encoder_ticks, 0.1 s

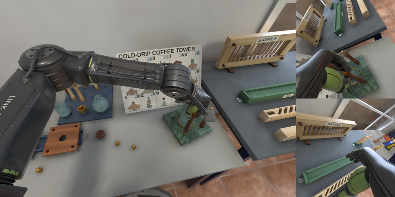R joints 92 63 -54 79 -127 101 -140, 521 -522 1092, -1 0 -100, 76 -64 0, 96, tips 15 -12 123, 21 106 124, 4 106 125, -13 107 122, -28 104 102. L joints 93 7 -93 104 66 -58 46, 381 -156 899, 0 0 -100, -50 87 0, 12, tips 15 -32 124, 24 -60 125, 6 -60 125, -10 -43 56, -22 -41 51. Torso joints 341. Base. Camera 101 -1 1307, 66 2 -75, 2 -100 0
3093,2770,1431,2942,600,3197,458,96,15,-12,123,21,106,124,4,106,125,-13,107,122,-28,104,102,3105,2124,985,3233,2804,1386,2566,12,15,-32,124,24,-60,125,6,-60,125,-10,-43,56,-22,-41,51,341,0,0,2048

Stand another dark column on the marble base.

3093,2770,1431,2941,600,3197,458,96,15,-12,123,21,106,124,4,106,125,-13,107,122,-28,104,102,3096,2129,981,3235,2793,1394,2567,0,17,-50,118,22,-51,122,6,-51,121,-10,-42,56,-21,-41,51,341,0,0,2048
